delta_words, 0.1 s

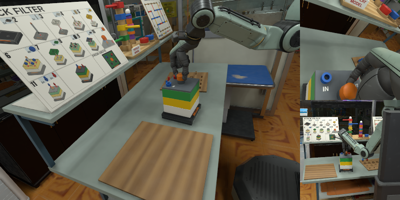R 100 285 673, 2 100 -8, -39 8 92, 17, tips 14 31 148, 22 79 149, 8 54 76, -14 51 67. Base. Camera 494, -6 50 86, 99 12 0

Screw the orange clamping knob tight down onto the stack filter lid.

R right 3 down 2 cw 1 tipright 1 close 15t514522494i501480494m500499501r500500500 B500500500
